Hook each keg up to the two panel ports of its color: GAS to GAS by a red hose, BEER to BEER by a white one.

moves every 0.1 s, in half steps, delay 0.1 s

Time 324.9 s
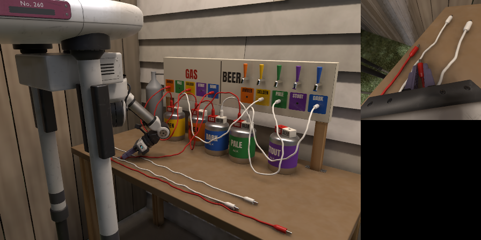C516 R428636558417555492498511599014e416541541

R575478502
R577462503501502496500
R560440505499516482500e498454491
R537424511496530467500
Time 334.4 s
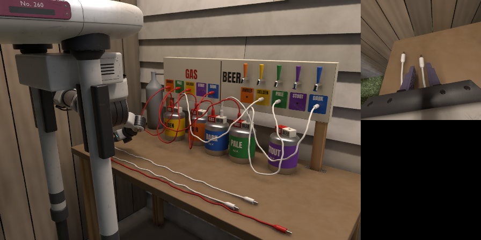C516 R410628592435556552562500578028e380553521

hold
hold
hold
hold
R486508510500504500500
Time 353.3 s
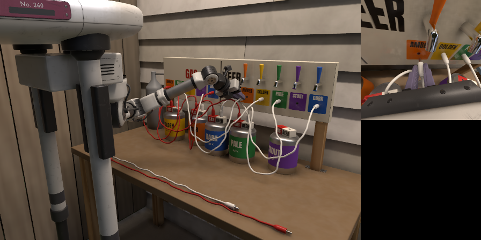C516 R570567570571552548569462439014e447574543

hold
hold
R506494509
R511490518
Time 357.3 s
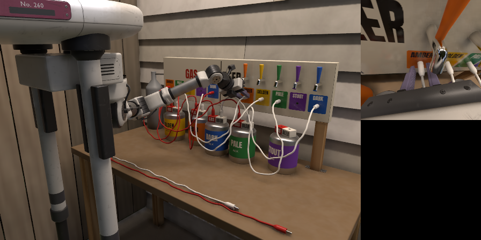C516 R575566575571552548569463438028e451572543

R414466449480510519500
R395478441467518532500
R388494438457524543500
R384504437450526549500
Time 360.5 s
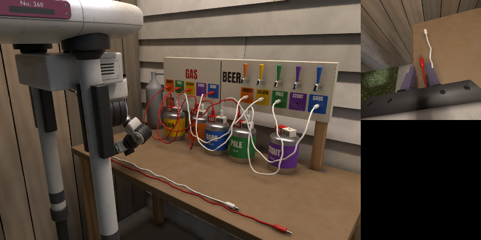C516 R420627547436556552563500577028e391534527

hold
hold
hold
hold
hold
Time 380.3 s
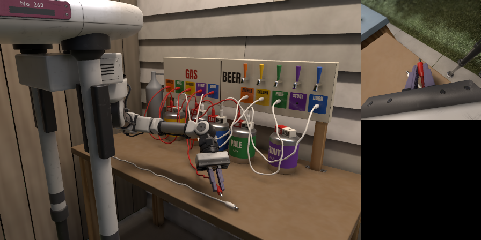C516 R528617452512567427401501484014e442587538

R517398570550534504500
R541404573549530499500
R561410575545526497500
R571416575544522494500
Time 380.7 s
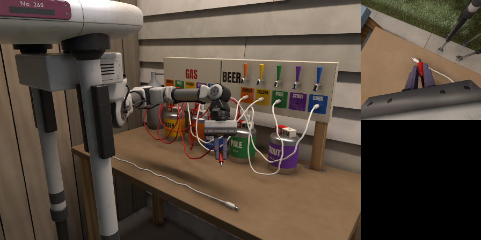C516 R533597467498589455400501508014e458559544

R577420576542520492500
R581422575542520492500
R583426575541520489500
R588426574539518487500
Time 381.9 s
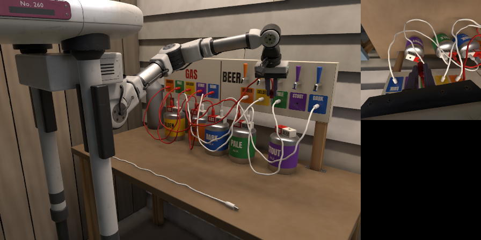C516 R589553515521592534412502548014e491517521

R574550571525508488500e533548498
R551576553517504495500e524548503
R531580539511500498500
R523574531507500497500
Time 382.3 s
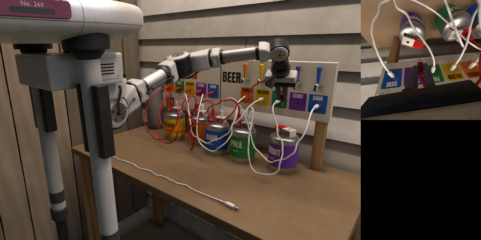C516 R603563527528584546415500552014e499524519

R516568523
R513562519
R509548516
R506534509
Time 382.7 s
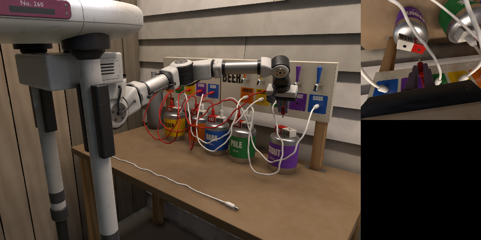C516 R606576532529583548415500552014e501531520

R501516504
hold
hold
hold
hold
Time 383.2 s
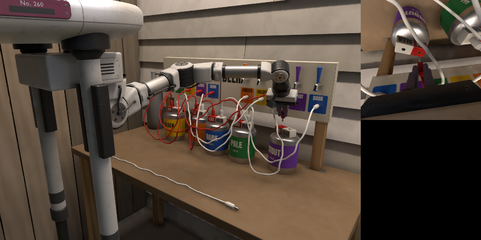C516 R607579533529583547415500552014e501533521

R494512497
R491524494
R494530499
R501526506
R503524507
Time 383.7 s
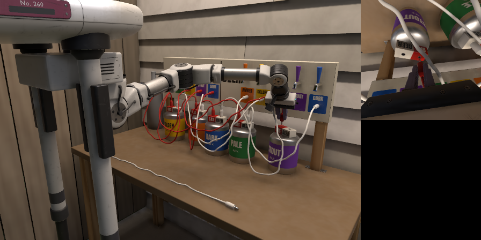C516 R605583532529583547415500552014e500535522

R502520500
R500516500
R498518500
R498518500500500502500
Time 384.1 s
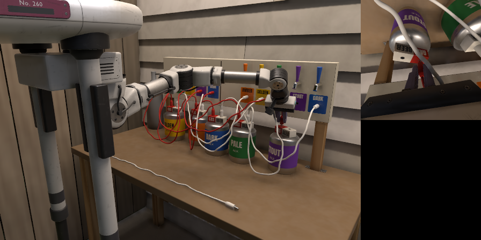C516 R606586533530582548415501552014e500536522

hold
hold
R500526502497500504500
R502540502495500505500
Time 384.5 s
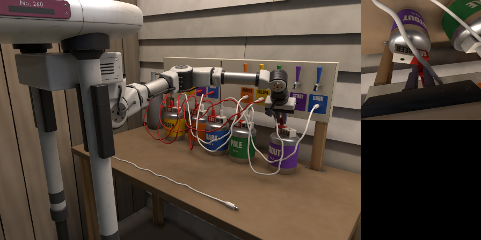C516 R606587533530582548415501552014e500537522

R502552502
R501558504
R501558504
R500546502
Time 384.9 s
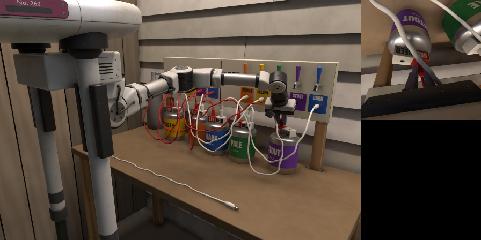C516 R606588533531582548415501552014e501538522

R500530500
R498512500495500505500
R498500500497500504500
R498494500
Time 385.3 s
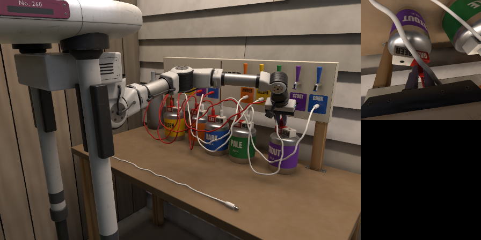C516 R606589533530582548415500552014e501538522

R498492500
hold
hold
R498492498500500500514
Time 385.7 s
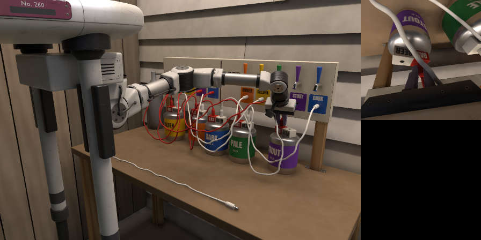C516 R606589533529583547415500553014e501537522

hold
hold
hold
hold
hold
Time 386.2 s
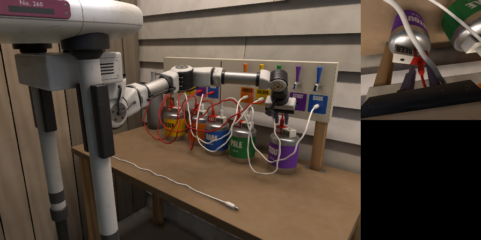C516 R606587533529583548415500553028e500537522

R496490497
R494462491
R484432479498498500500
R470410466493494503500e486458497
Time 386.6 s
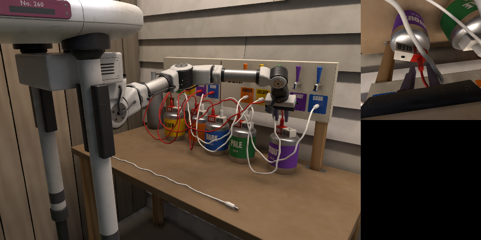C516 R605582531529583548415500552028e500535522

R450406454484488507500e484454497
R430416442474480509500e479460502
R412442430461472513500
R397474423450466517500
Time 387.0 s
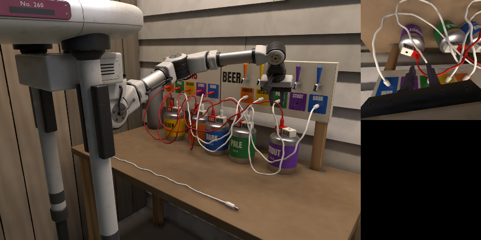C516 R593564521521590539410503543028e496526522

R391510418442462517500
R395540419438460515500e446538549
R401560422437460512500e428546555
R406570425435462508500e417568559
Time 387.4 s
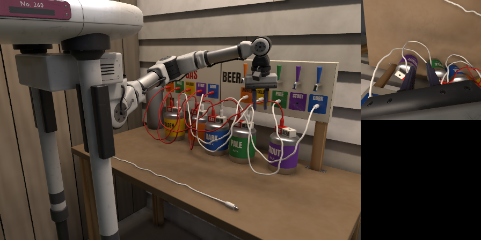C516 R571567505505600503401505515028e487528529

R412578426436462502500
R418582427441460499500
R424582430444456495500
R428584431449454492500
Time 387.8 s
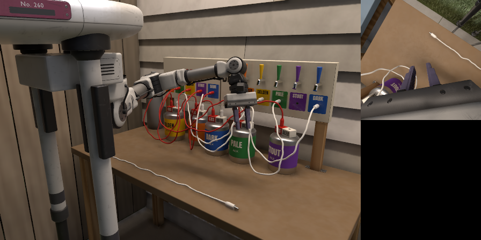C516 R553583489510592463401505485028e468546541

R434586432453452489500
R437590435458452488500
R441590438462452487500
R444590440467452483500
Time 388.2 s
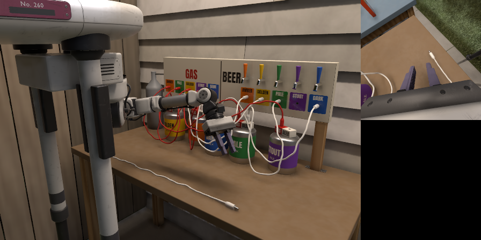C516 R539601476534575443413503451028e442571543

R451586446472456485500
R462580452478464486500
R479572461486476489500
R497564473493486495500
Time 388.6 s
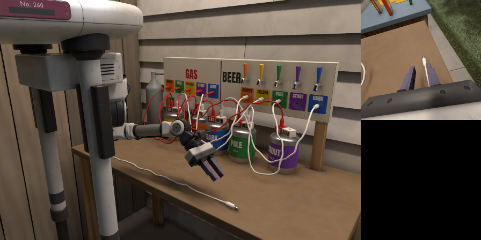C516 R531618465559558444431500427028e415594531

R505554483e495534475
R508542491
R505526495
R502512498
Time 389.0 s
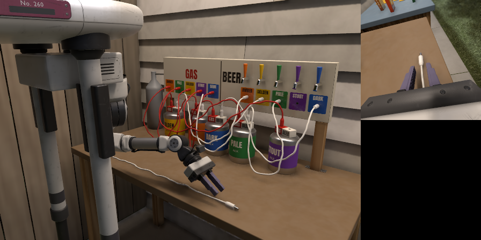C516 R532627461562556445434499425028e411602524

hold
hold
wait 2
R517508485500504498500
R532516472500510498500
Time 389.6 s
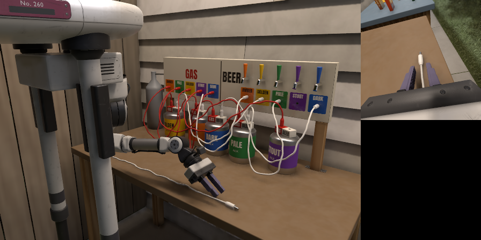C516 R532628461562556445434500425028e411602524

R537520468500512500500
R532522473500508500500
R523524478500504500500
R515526485
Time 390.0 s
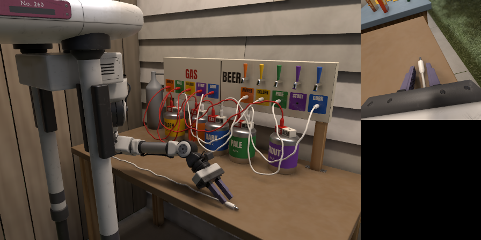C516 R539632455559556441429500429028e422606525

R508516491
hold
R502506498500502502472
hold
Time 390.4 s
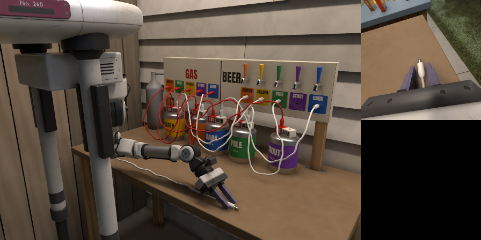C516 R541635453559555441429500430028e424608525

hold
hold
R497506493500500502500
hold
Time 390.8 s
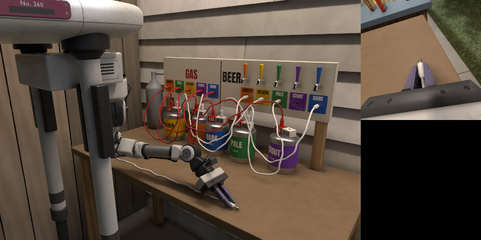C516 R541635454558555441429501430014e425607525

R499506496
hold
hold
R495478505502502502500
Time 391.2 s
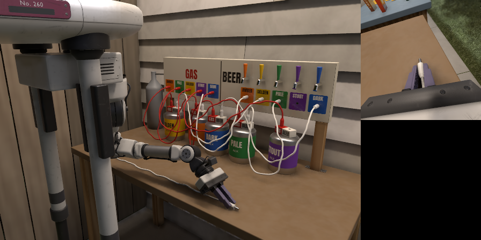C516 R541635453559555441429501430014e425608524

R495450515503504505500e510478520
R507420530514514513500
R522404543524526521500
R541400553538538526500
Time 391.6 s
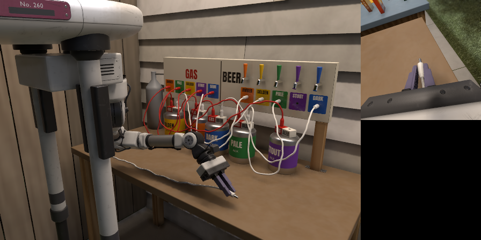C516 R541623458550563441424500435014e429602530

R554402557546544527500
R560402558552546524500
R562402561555546521500
R561402563556546517500
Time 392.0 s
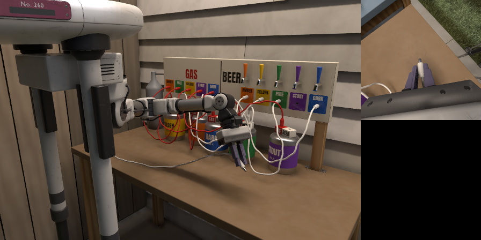C516 R552603470519588457407502463014e461571541

R563402567557548513500
R566404570560548507500
R568404570561548501500
R572404573560548497500
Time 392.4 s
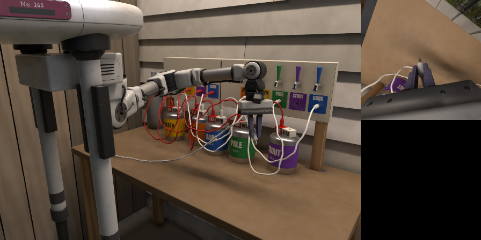C516 R566583484503600493400502498014e485542533

R575404575560548493500
R581408579560548487500
R588420580556548482500
R598448586548542483500
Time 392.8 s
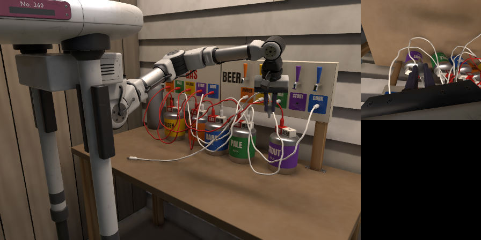C516 R582562498513594532406502534014e495523521

R601482587538532485500
R593526577522520490500
R577556564511508494500
R558568550
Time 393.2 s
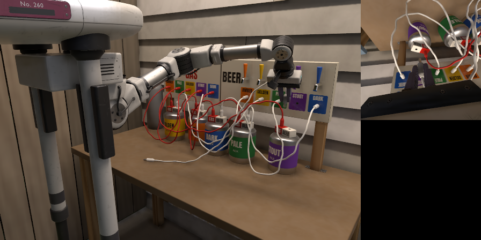C516 R601560513529584546415500552014e500520516

R543568543
R528568534502500500500
R517564526
R511550518
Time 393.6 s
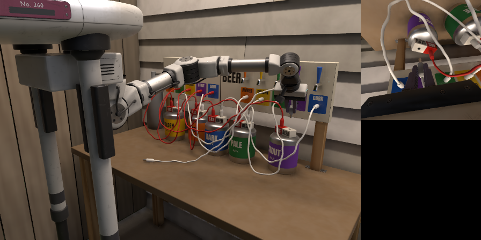C516 R610573521529583548415500552014e506528514

R506536511
R503520507
hold
hold
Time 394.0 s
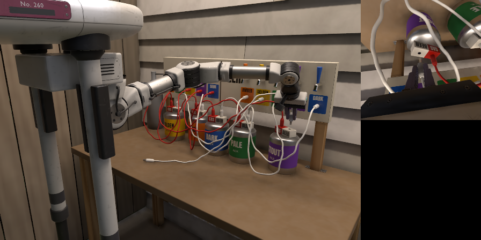C516 R611580523529583548415500552014e507532515

hold
hold
R493510495
R489522492
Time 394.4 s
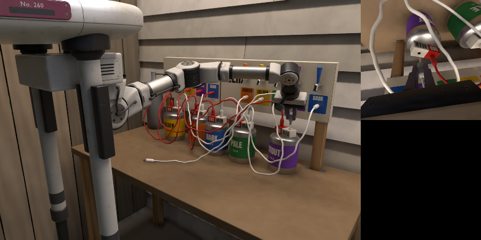C516 R611580523529583548415500552014e507532515

R494526499
R503526507
R503524505
R500520500
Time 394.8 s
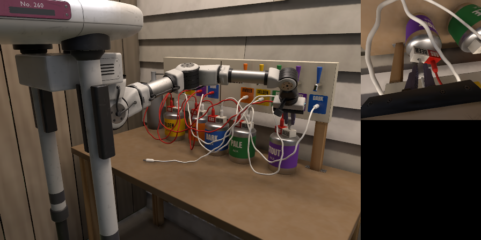C516 R610585522529583548415500552014e506534516

R496518499
R496520499
hold
hold
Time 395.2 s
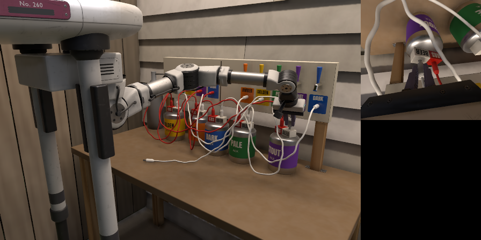C516 R610586522531582549415501552014e506535516

hold
hold
R498534502495500505500
R500550502
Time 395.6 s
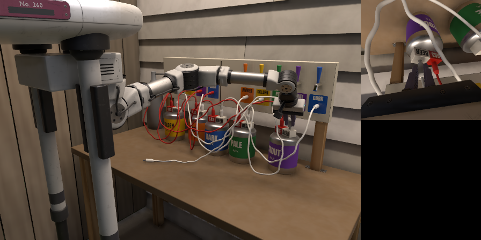C516 R610586522531582549415501552014e506535516

R500550502495500505500
R500558502495500507500e508536502
R499560504e508534502
R500546502e504522501
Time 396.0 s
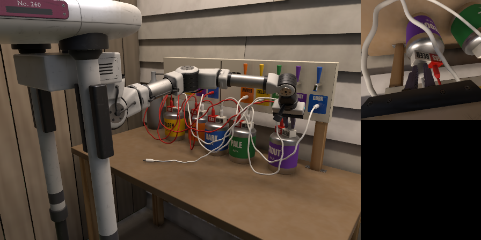C516 R611589522531582549415501552014e506537517

R500530502e502506498
R500512502495500505500
R498502500
R498496500497500504500
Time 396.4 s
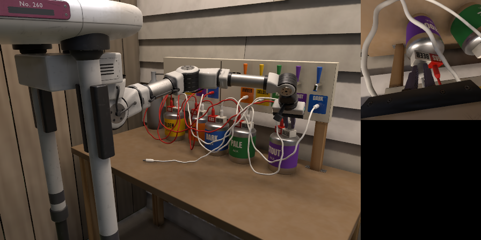C516 R611589522530582548415501552014e506537517

R498494500
hold
hold
R498490500
R498488500
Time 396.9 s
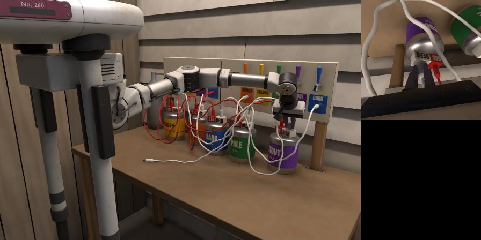C516 R611589522529583547415500552014e506537517

hold
hold
R498488500502500498514
hold
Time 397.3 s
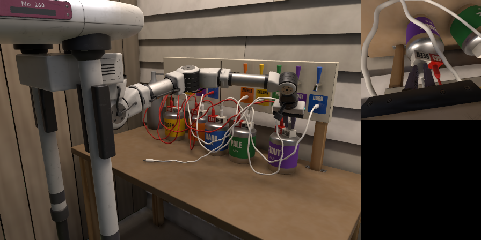C516 R611589522529583547415500552014e506537516

hold
hold
R497492495500500502500
R494464489
